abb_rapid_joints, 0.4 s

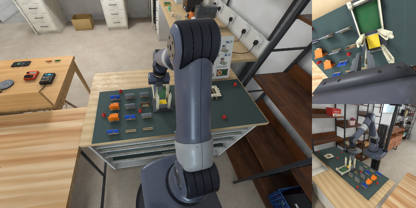R joints 2 40 84 6 57 2, 537 5 153, 1 8 -100, -12 -99 -8, 18. Torso joints 530. Base. Camera 13 137 747, 58 -14 -80, -23 -97 0
MoveAbsJ [1.6,39.6,83.5,5.5,56.6,2.5], vmax, fine, tool0;
g_MoveTo 18.5;
Set_torso [530.1];
Set_base [0.0,0.0,0.0];

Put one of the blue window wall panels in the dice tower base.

MoveAbsJ [-5.3,34.0,84.3,0.4,61.6,6.3], vmax, fine, tool0;
Set_base [0.0,0.2,0.0];
